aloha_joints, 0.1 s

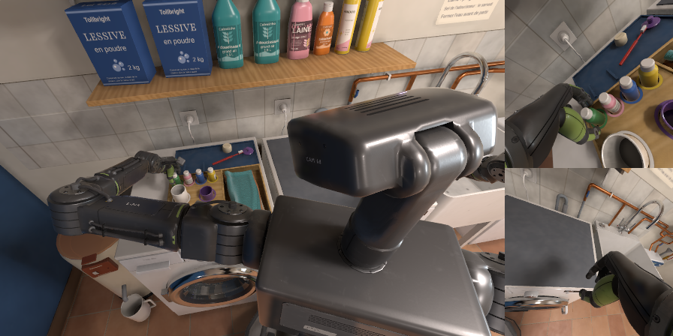R joints 48 78 -38 128 70 -70 50, 426 -285 213, 0 17 -98, 100 1 1, 13, tips 15 27 125, 15 67 126, 6 44 74, -9 40 66, -21 39 60. L joints 57 101 -83 93 85 -27 17, 372 609 78, 1 -1 -100, -95 -31 -1, 47, tips 15 -16 124, 24 -78 125, 7 -77 125, -10 -41 66, -21 -39 59. Torso joints 467. Base. Camera -166 101 788, 67 21 -72, 26 -96 -5
[0.995, 1.766, -1.453, 1.630, 1.476, -0.475, 0.302, 0.48, 0.015, -0.016, 0.124, 0.024, -0.078, 0.125, 0.007, -0.077, 0.125, -0.010, -0.041, 0.066, -0.021, -0.039, 0.059, 0.841, 1.368, -0.668, 2.233, 1.214, -1.228, 0.874, 0.13, 0.015, 0.027, 0.125, 0.015, 0.067, 0.126, 0.006, 0.044, 0.074, -0.009, 0.040, 0.066, -0.021, 0.039, 0.060, 0.467, 0.000, 0.000, 0.000]

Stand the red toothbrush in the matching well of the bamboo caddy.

[1.067, 1.787, -1.446, 1.647, 1.493, -0.553, 0.275, 0.49, 0.015, -0.016, 0.124, 0.024, -0.079, 0.125, 0.007, -0.077, 0.125, -0.010, -0.041, 0.066, -0.021, -0.039, 0.059, 0.842, 1.368, -0.667, 2.233, 1.215, -1.229, 0.874, 0.13, 0.015, 0.027, 0.125, 0.015, 0.066, 0.126, 0.006, 0.043, 0.073, -0.009, 0.040, 0.066, -0.021, 0.039, 0.059, 0.467, 0.000, 0.000, 0.000]
